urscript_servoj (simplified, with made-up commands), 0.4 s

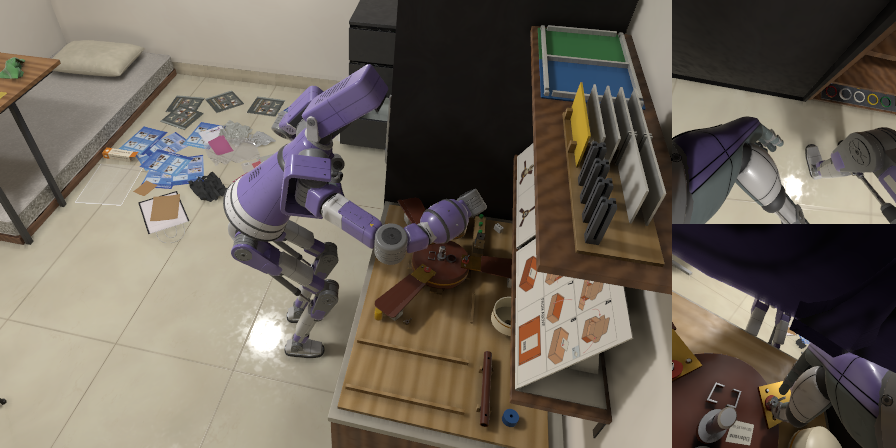R joints 113 47 -74 82 119 -106 -110, 484 -207 891, 6 10 -99, -86 51 0, 5, tips 15 33 124, 16 61 125, 7 44 74, -10 40 66. L joints -11 46 0 96 67 -56 18, 123 313 519, -59 -53 -61, -65 -12 75, 96, tips 15 12 123, 21 -106 124, 4 -106 125, -13 -107 122. Torso joints 325. Base. Camera 158 -1440 2181, 0 71 -71, 100 -1 -1
right: servoj([1.9696, 0.8209, -1.2935, 1.4280, 2.0820, -1.8475, -1.9255])
right: rq_move(242)
right: set_thumb([0.015, 0.033, 0.124])
right: set_index([0.016, 0.061, 0.125])
right: set_middle([0.007, 0.044, 0.074])
right: set_ring([-0.010, 0.040, 0.066])
left: servoj([-0.1839, 0.8011, -0.0049, 1.6746, 1.1745, -0.9757, 0.3116])
left: rq_move(0)
left: set_thumb([0.015, 0.012, 0.123])
left: set_index([0.021, -0.106, 0.124])
left: set_middle([0.004, -0.106, 0.125])
left: set_ring([-0.013, -0.107, 0.122])
set_torso([0.325])
set_base([0.000, 0.000, 0.0000])

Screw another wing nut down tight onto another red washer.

right: servoj([1.9564, 0.8167, -1.2987, 1.4259, 2.0647, -1.8433, -1.9342])
right: rq_move(243)
right: set_thumb([0.016, 0.033, 0.124])
right: set_index([0.015, 0.061, 0.125])
